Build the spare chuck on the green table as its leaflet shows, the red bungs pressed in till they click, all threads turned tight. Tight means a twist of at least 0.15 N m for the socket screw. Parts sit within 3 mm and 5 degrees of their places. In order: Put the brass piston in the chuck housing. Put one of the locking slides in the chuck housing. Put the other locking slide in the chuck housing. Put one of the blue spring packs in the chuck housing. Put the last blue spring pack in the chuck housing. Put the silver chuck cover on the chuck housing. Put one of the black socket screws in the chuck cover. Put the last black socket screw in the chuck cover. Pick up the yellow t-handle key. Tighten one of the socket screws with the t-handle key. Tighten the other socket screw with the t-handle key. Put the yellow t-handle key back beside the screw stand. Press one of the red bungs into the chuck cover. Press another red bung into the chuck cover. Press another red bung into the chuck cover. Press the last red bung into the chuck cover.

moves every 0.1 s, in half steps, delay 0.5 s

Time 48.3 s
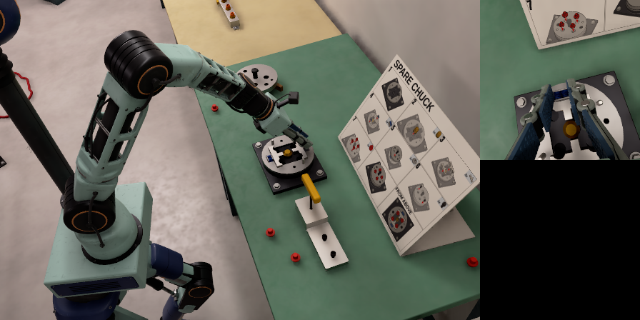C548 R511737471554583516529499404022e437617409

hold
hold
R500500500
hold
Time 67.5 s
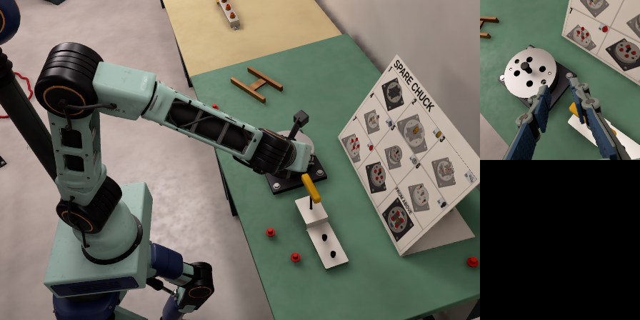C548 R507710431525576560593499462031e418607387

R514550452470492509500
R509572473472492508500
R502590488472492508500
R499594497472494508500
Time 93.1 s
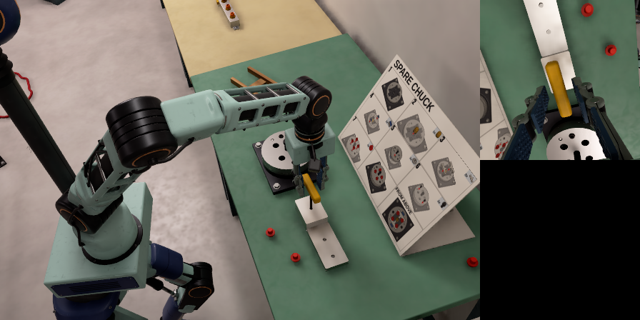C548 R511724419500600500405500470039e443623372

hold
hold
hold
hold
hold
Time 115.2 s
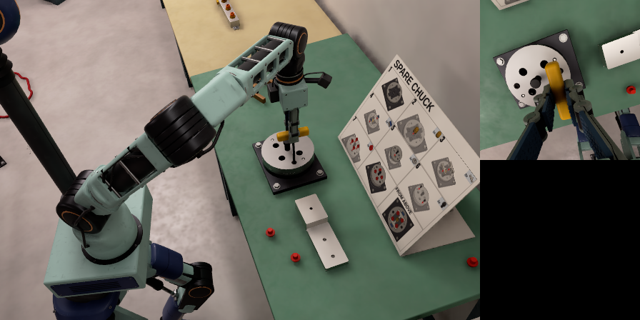C548 R502713454499600500512500401017e455631381

R502498501502606501500
R502498501502608501500
R502498501500600500500
R501498503500562500500
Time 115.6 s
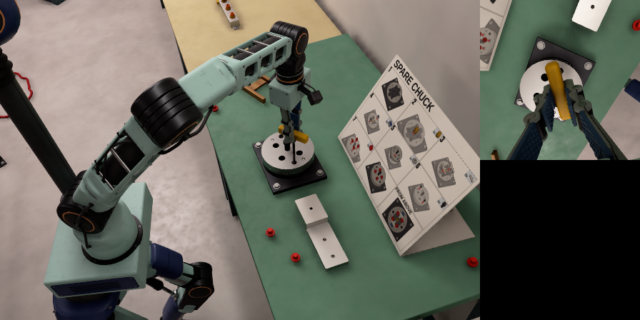C548 R503713455499600500443500417017e450625387

hold
R500498500503502499500
hold
hold
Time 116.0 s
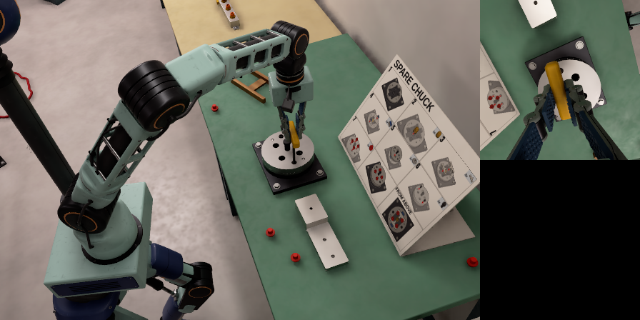C548 R503713455500600500400500495017e445621392

R501494503502490501500e505504491
R501490503502482501500
R500490500503486499500
R499494497501486498500
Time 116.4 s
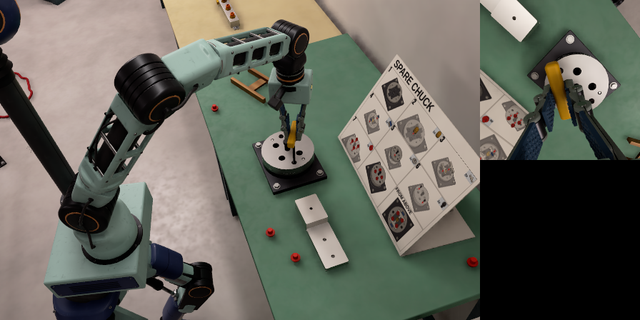C548 R503713455500600499403500523017e443620394

R498498499498454499500
R498500499498416499500
R498500499498400499500
R496500499500396500500
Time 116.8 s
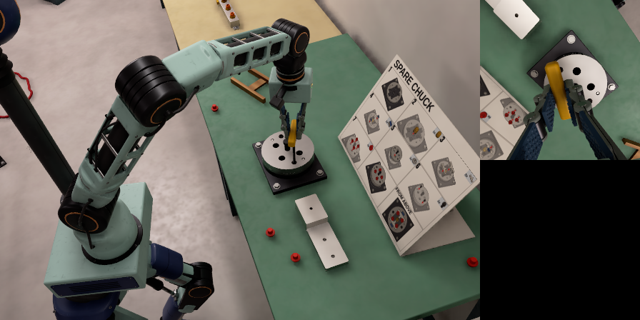C548 R503712455500600500402500518017e444620393

R498500499500396500500e524522472
R499500497498396499500
R499500497501394498500
R498500499501396498500
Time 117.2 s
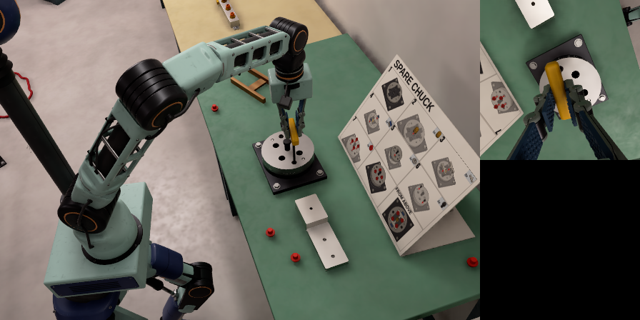C548 R503711455500600500402500480017e445621391

R499500497500398500500
R499500497498396499500e529532476
R501500498500394500500
R501500496500396500500
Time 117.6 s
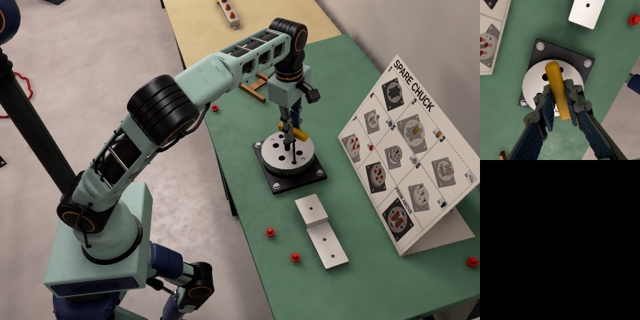C548 R503711455500600500438500421017e450625386

R501500498501398498500
R501500498499396497500
R501500496499394497500
R501502498500394500500e523540487
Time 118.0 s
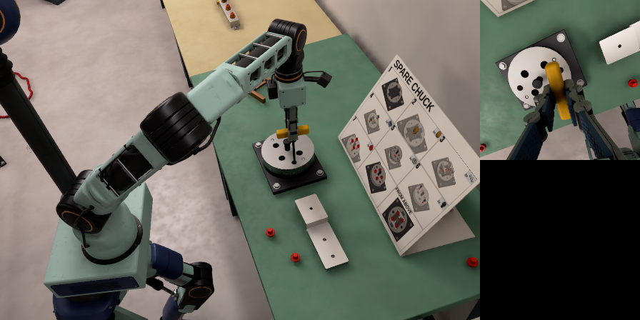C548 R502711454500600500524500403017e455631380

R503502499500396500500
R503500499500394500500
R502500501499394497500
R502500501499396497500
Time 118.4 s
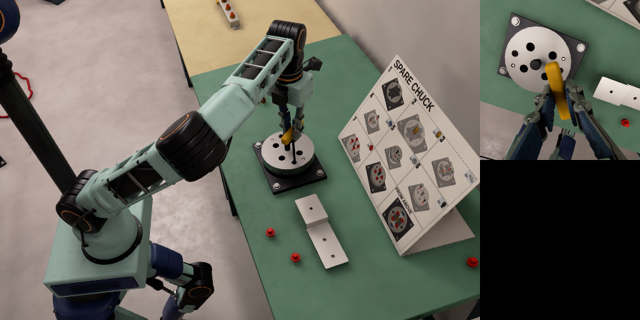C548 R502711454500600500586500449017e460638376

R501500503500396500500e520534498
R502500501500394500500
R502502501498394499500
R499500502499396497500e516532503
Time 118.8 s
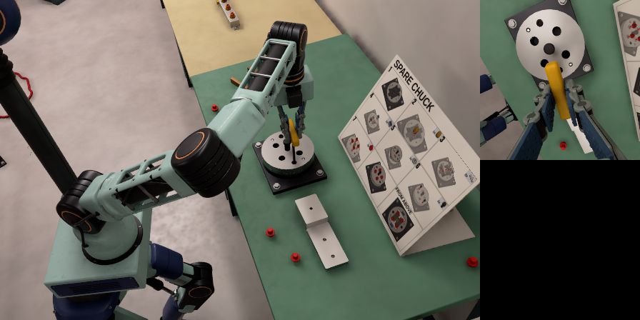C548 R503711453500600500596500527017e464646373

R501500503501394498500
R502500501500404500500e508516502
R499500502500440500500
hold
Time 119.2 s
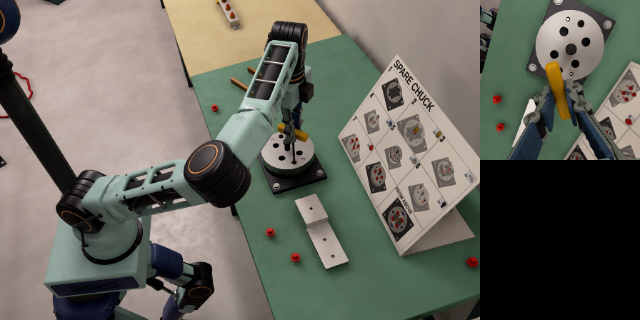C548 R504711454500600501547500588017e468653373

R500500500
hold
R500500500500500500500
R500502500
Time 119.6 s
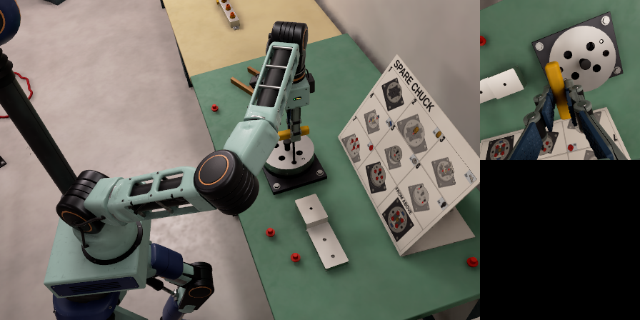C548 R504711454500600500471500596017e471658373

R500504500
R500508500
R500508500
R500506500
R500502500
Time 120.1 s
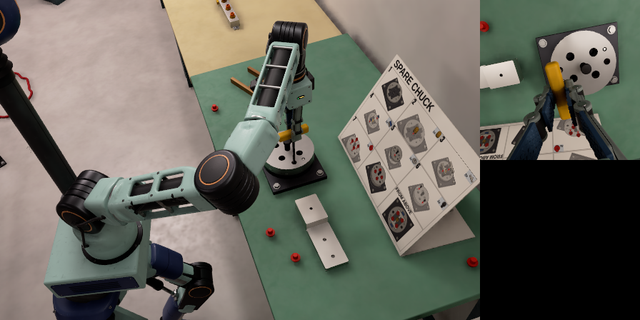C548 R504711454500600501463500593017e471658373

hold
hold
R501498498500544500500
R499500497499590502500
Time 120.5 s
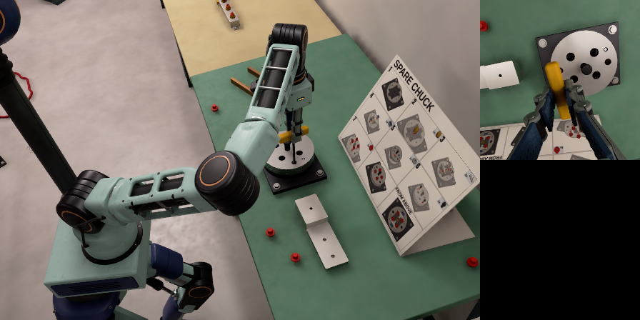C548 R504712454500600500462500593017e471659373

R499498497499606502500
R498498499499608502500
R498498499500606500500
R498498499500608500500e485470501
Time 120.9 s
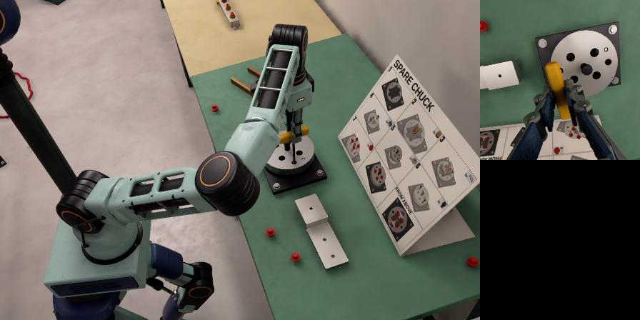C548 R504713454500600500463500593017e471659373

R498498499500606500500
R498498499500606500500
R497498501500608500500
R497498501500608500500
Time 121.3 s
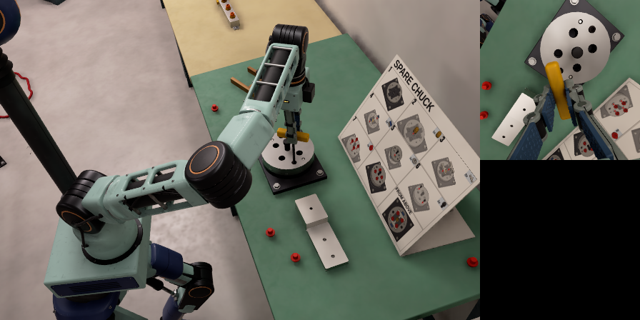C548 R504713454500600500545500589017e468652373

R497498501500608500500e480468510
R497498503500608500500
R499498504500608500500
R499498504502608501500
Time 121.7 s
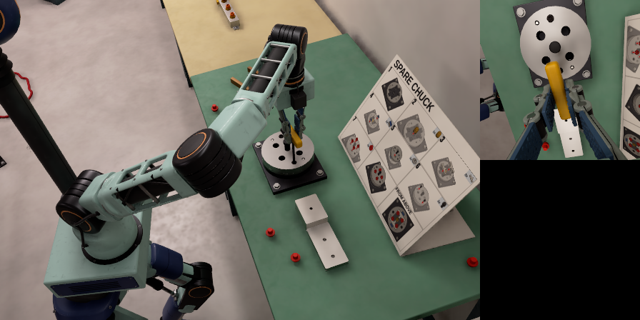C548 R503713453500600500596500528017e464645374

R499498504502606501500
R501498504500606500500
R501498504500606500500e479474520
R501498503500608500500
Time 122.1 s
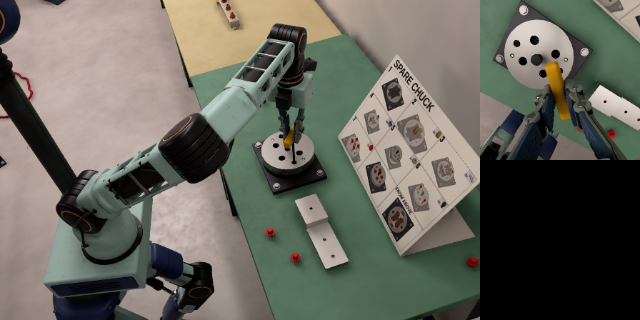C548 R502713454500600500586500449017e460638376

R501498503501606498500
R501498503501606498500
R503498503500606500500
R503498503502604501500
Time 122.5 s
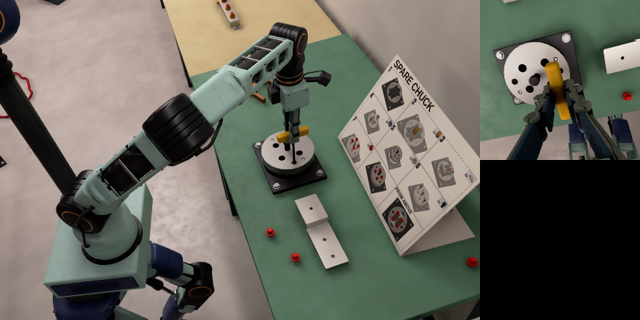C548 R502713454499600500521500402017e455631381

R504498501500608500500
R502498501501606498500e487490513
R502498501501606498500e492494504
R504498499502598501500
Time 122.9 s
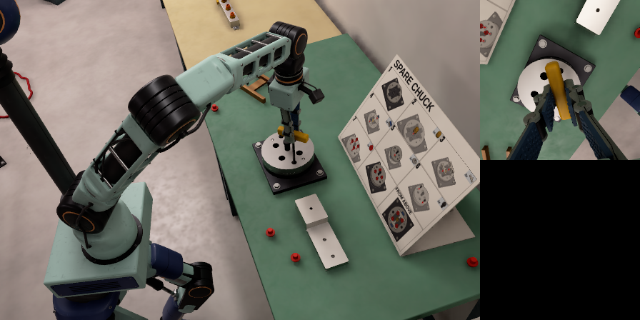C548 R503713455500600500443500418017e449625386

R504498499502562501500
R501498503501520498500
hold
hold
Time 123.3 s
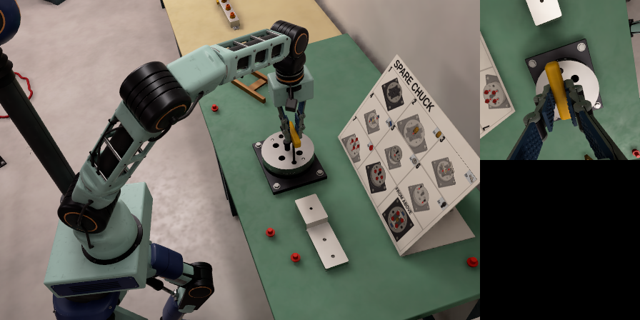C548 R503713455500600499401500485017e446622391

R500494500503490499500
R500490500503480499500
R500490500
R500494500500488500500
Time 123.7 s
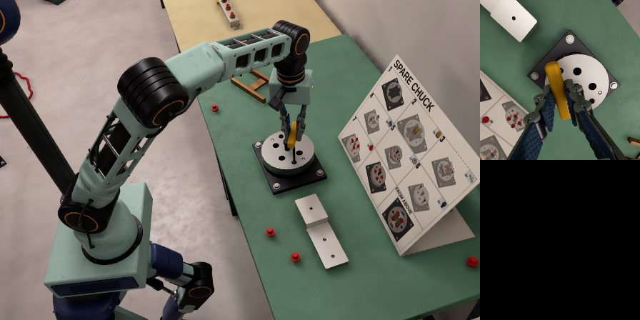C548 R503713455500600499403500523017e445621393

R498498499500454500500
R498500499498414499500
R496500499498400499500
R497500501500398500500
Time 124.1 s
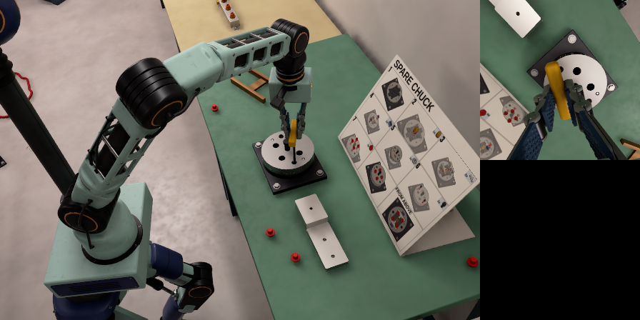C548 R503712455500600500401500515017e445621392

R498500499500396500500e524522470
R499500497501394498500
R499500497501396498500
R497500497498394499500
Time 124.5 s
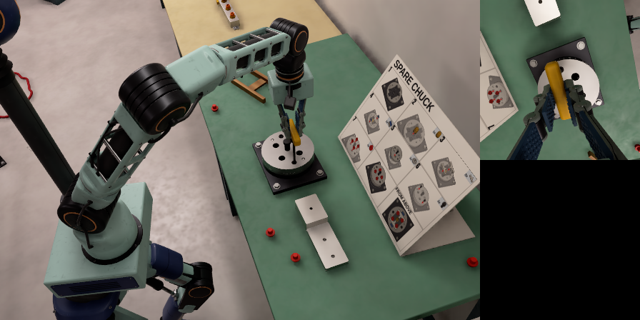C548 R503711455500600500402500480017e446622390

R499500497498396499500
R499500497501394498500e525534475
R499500497501394498500
R501500496500396500500
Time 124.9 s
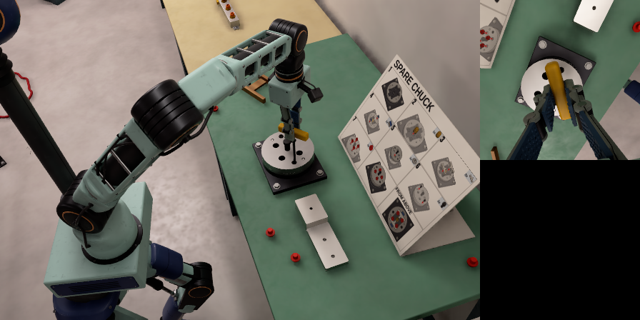C548 R503711455500600501455501411017e451626385

R501502498498396499500
R501502498498396499500
R501500498500396500500
R503500499500396500500e524538485
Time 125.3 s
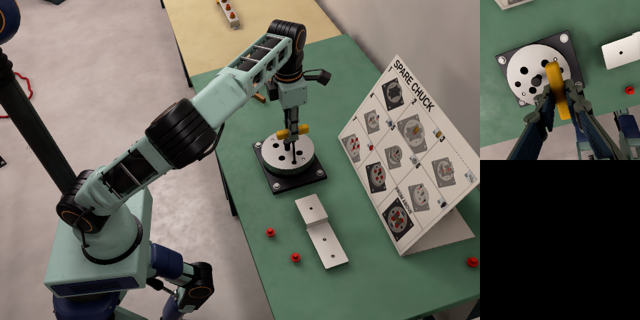C548 R502711454500600500533500406017e456632379

R503500499501396498500
R503500499501394498500
R500500500498396499500
R502500501498396499500
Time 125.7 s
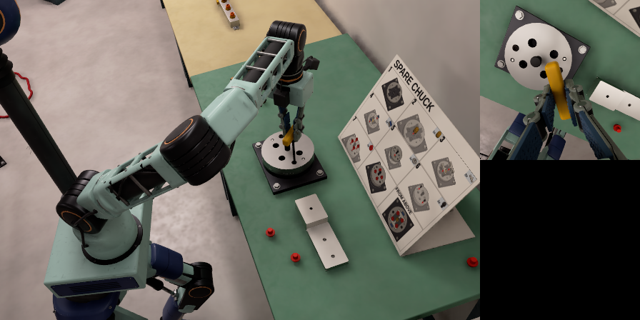C548 R502711454500600500586500450017e460639376

R502500501500394500500e520536498
R502500501500394500500
R501500503501394498500
R501500503501394498500
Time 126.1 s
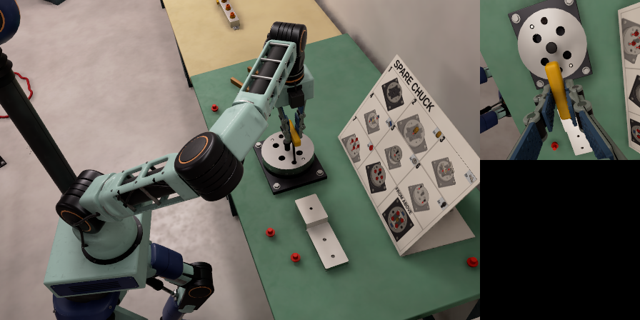C548 R503711453500600500593500536017e465647373

R502500501498396499500e513530504
R501500503498402499500e504508506
R499502502498440499500
R497498501501478498500
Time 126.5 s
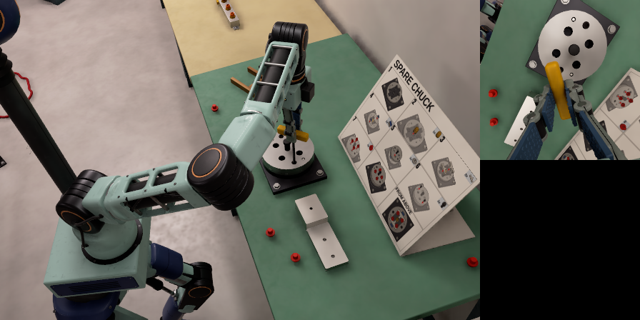C548 R504711454500600500537500593017e469654373

hold
R500500500
hold
R500502500
